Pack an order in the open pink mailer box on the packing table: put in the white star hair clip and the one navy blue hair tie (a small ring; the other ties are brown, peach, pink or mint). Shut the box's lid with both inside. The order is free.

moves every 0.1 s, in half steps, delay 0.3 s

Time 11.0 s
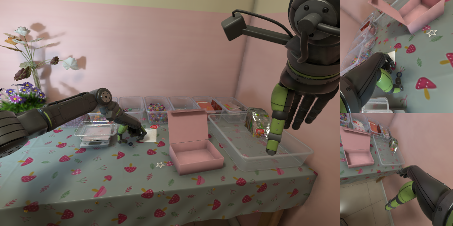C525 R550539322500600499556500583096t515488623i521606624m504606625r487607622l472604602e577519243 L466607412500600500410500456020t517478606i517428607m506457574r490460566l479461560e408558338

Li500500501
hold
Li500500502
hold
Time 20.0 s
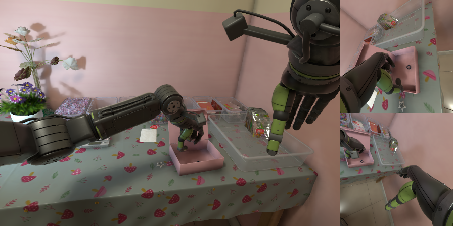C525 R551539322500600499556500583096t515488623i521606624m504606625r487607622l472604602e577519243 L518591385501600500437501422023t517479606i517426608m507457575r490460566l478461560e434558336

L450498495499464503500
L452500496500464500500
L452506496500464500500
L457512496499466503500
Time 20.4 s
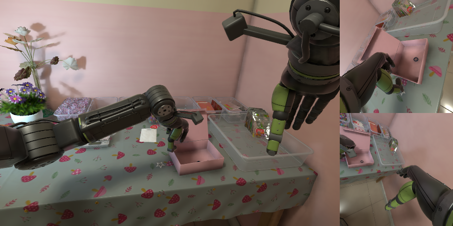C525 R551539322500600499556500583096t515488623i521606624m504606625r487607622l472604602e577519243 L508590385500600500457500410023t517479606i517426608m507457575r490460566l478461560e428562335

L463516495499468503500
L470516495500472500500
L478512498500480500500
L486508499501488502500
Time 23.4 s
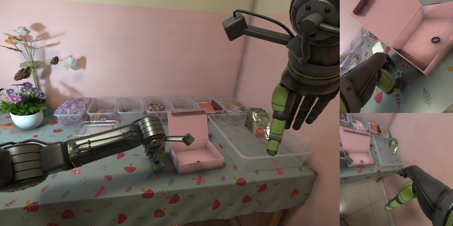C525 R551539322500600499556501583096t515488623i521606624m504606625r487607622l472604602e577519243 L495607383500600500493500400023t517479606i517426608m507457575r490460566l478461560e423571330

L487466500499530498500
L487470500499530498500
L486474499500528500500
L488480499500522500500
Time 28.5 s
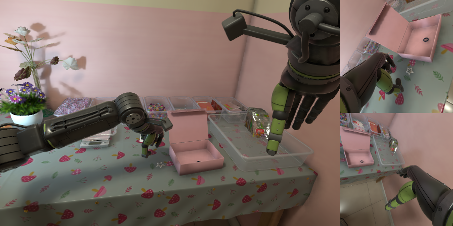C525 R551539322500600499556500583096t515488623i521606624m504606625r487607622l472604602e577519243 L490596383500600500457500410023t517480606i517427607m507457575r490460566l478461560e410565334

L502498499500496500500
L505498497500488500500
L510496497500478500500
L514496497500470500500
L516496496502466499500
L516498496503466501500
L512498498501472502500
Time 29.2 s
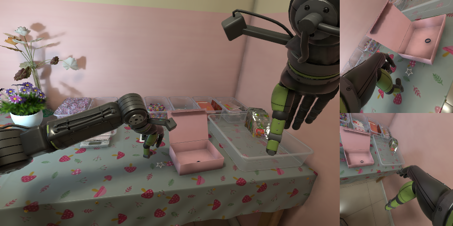C525 R551539322500600499556500583096t515488623i521606624m504606625r487607622l472604602e577519243 L492596383500600500470500404023t517480606i517427607m507457575r490460566l478461560e415566334

L510498497500480500500
L505498497500488500500
hold
L500496500500498500500
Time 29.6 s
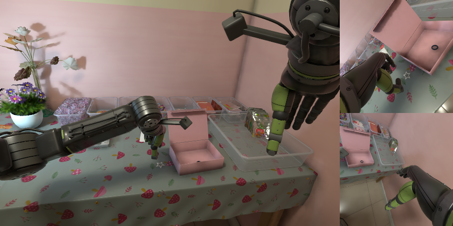C525 R551539322500600499556500583096t515488623i521606624m504606625r487607622l472604602e577519243 L495596383500600500491500400023t517480606i517427607m507457575r490460566l478461560e422567333

hold
L499498498
hold
hold
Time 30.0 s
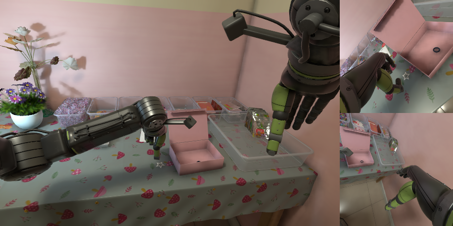C525 R551539322500600499556500583096t515488623i521606624m504606625r487607622l472604602e577519243 L495596383500600500494500400023t517480606i517427607m507457575r490460566l478461560e424567333

hold
L499514498
L497532499
L496548497
L496552497
L499544498
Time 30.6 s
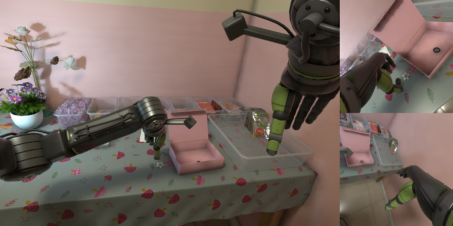C525 R551539322500600499556500583096t515488623i521606624m504606625r487607622l472604602e577519243 L495598383500600500493500400023t517480606i517427607m507457575r490460566l478461560e423568332

L499532498
L499518498
L499510498
hold
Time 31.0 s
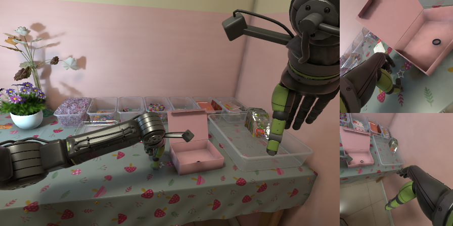C525 R551539322500600499556500583096t515488623i521606624m504606625r487607622l472604602e577519243 L495609383500600500493500400023t517480606i517427607m507457575r490460566l478461560e423571329

hold
Li500499502
hold
Lt500495501i500504502
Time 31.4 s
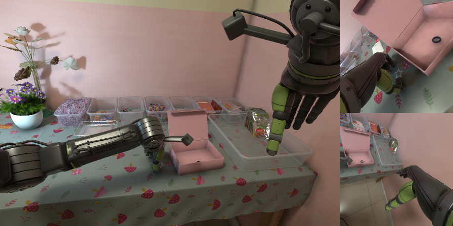C525 R551539322500600499556500583096t515488623i521606624m504606625r487607622l472604602e577519243 L495609383500600501494501400023t517480606i517427606m507457575r490460566l478461560e422572329

L498504496t500495500i500504501
Li500504501
L499504494t501497500i501505501
hold
Li500504501
Lt500498500i500504501
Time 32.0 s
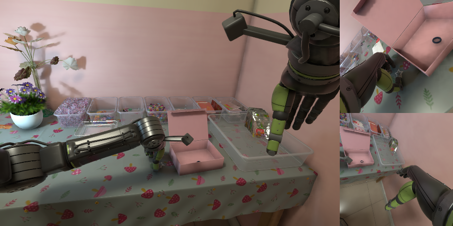C525 R551539322500600499556501583096t515488623i521606624m504606625r487607622l472604602e577519243 L495609384500600501494501400016t517475606i517431607m507457575r490460566l478461560e422572329

Lt500498500i500505501
Lt500497500
Lt500496500i500505501
Li500505501
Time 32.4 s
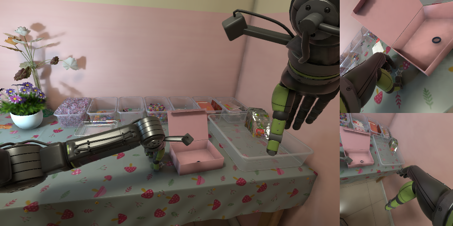C525 R551539322500600499556500583096t515488623i521606624m504606625r487607622l472604602e577519243 L495609383500600501494501400012t517473607i518436607m507457575r490460566l478461560e422572329

L498504496t500496500
Lt500501500i500501500
Lt500498498i500502498m500500498r500499498l501500499
Lt501497498i501503498m500500497r500500497l501500497
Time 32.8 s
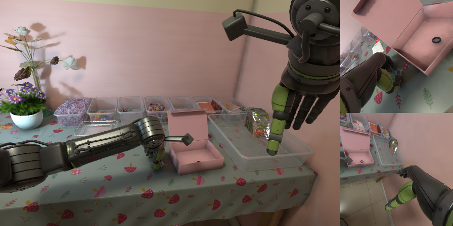C525 R551539322500600499556500583096t515488623i521606624m504606625r487607622l472604602e577519243 L495609384501600501494501400006t517470607i518440608m507457575r490460566l478461560e422572329

Lt501496498i501504499m500500497
Lm500500497r500500497
L498502496t500497498m500500497r500500497l500500498
L498494496m500500497l500500498
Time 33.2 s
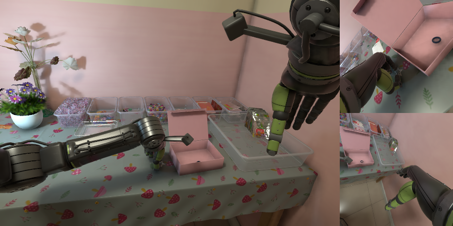C525 R551539322500600499556500583096t515488623i521606624m504606625r487607622l472604602e577519243 L495609383500600500494500400006t518469607i518440607m507457572r490460564l479461557e422572329

L498486496m500500497r500500497l500500498e499490507
L502478499m500500497l500499498
L504470500500502500500
L512460501500510500500i500505497m500499498r500499498l500499498
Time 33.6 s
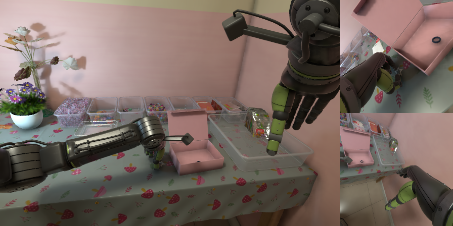C525 R551539322500600499556501583096t515488623i521606624m504606625r487607622l472604602e577519243 L495608383500600500494500400005t518468606i518439609m507457568r490460561l479460555e422571330

L520446503500518500500
L532434505500526500500
L547430507500532500500m500500499r500499499
L559446509500536500500
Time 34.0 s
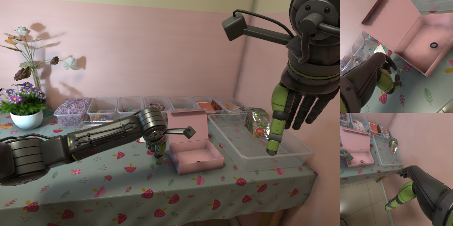C525 R551539322500600499556500583096t515488623i521606624m504606625r487607622l472604602e577519243 L498600384500600500487500401006t518468607i518439608m507456566r490459558l478459553e424568332

L566470510500536500500
L569494511499534498500
L569508511499532498500
L558512508502524499500
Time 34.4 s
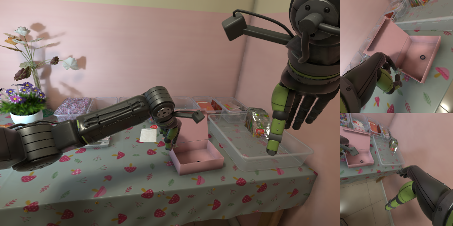C525 R551539322500600499556500583096t515488623i521606624m504606625r487607622l472604602e577519243 L510590386499600500462500407006t518468607i518439608m507456565r490459558l478459552e431560335

L540508504502516499500
L522504502501510497500
L510500502t499498499i501506497r499499500
hold
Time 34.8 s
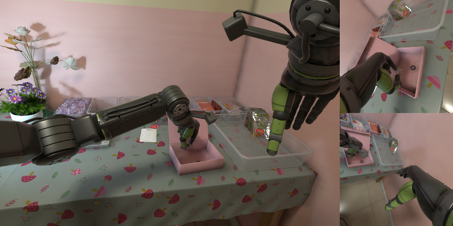C525 R551539322500600499556500583096t515488623i521606624m504606625r487607622l472604602e577519243 L522592388499600500446499416006t518468607i518439608m507456565r490459558l478459552e441557335

hold
L497498499500500500500
hold
L499500498
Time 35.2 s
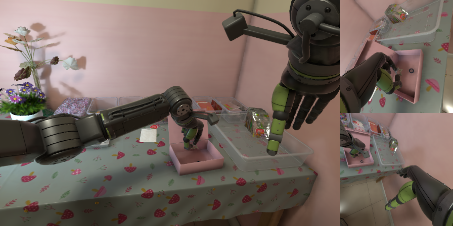C525 R551539322500600499556500583096t515488623i521606624m504606625r487607622l472604602e577519243 L524592388500600500444500417006t518469607i518440608m507456565r490458558l478459552e442556335

L500512500
L502528499
L502548499
L499558498
L499552498
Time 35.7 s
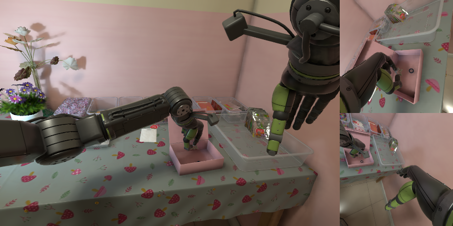C525 R551539322500600499556500583096t515488623i521606624m504606625r487607622l472604602e577519243 L524595389500600500444500417006t518469607i518440608m507456565r490458558l478459552e443557334

L499536498
L499518498
L496508497
hold
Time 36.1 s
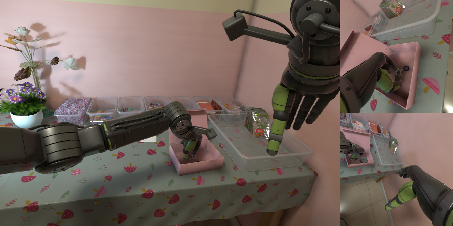C525 R551539322500600499556500583096t515488623i521606624m504606625r487607622l472604602e577519243 L524605389500600500444500417006t518469607i518440608m507456565r490458558l478459552e443561331

hold
hold
Lt499499499i500503499
Lt501500500i500501500
